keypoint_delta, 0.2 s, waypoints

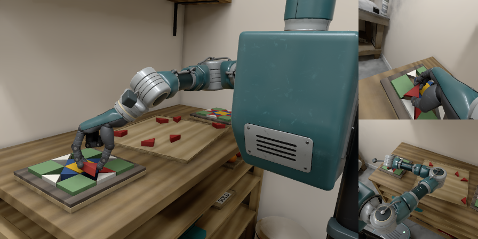R -191 268 579, -13 98 -14, -99 -12 9, 25, tips 15 26 124, 25 67 126, 6 65 125, -10 41 61, -22 41 55. Base. Camera 330, 1 26 97, 100 -5 0

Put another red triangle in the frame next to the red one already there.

R501508499486498500515502497t500506499i499495499m500498499r500500500l500500500 B500500500
